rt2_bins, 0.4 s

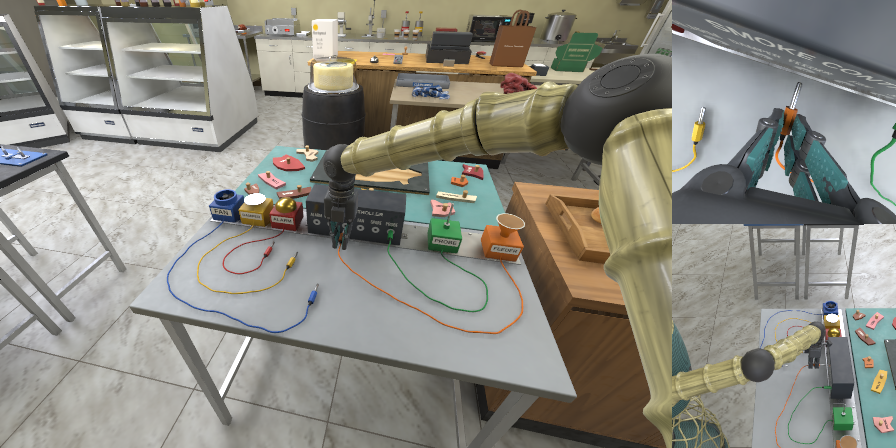R 759 174 66, 0 0 -100, 5 -100 0, 13. Camera 134 22 615, 76 20 -61, 26 -97 0

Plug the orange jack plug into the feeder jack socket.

0 135 129 128 128 128 126 255
